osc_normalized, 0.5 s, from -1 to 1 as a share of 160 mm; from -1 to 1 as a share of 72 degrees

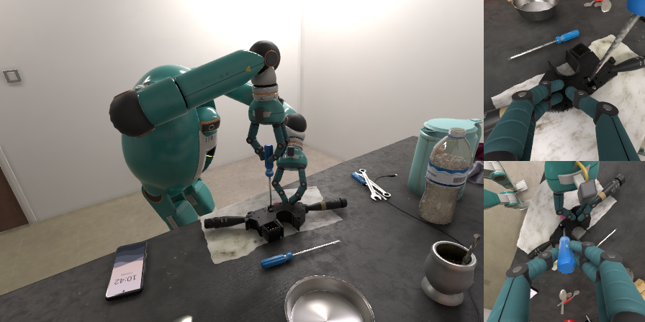R 448 -349 205, 0 0 -100, 97 -22 0, 10, tips 0 -14 145, 12 14 146, -12 11 146. L 494 -313 58, 1 -72 -69, -100 -1 0, 2, tips 0 10 145, 12 -9 146, -12 -9 147. Camera 582 -973 493, -28 86 -42, 96 28 -8

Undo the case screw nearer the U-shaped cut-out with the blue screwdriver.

[-0.002, 0.003, -0.001, 0.003, 0.000, -0.034, 1.00, 0.000, 0.000, 0.000, 0.000, 0.000, 0.000, 0.000, 0.000, 0.000, 0.000, 0.000, 0.000, 0.000, 0.000, 0.000, 0.93, 0.000, 0.000, 0.000, 0.000, 0.000, 0.000, 0.000, 0.000, 0.000]
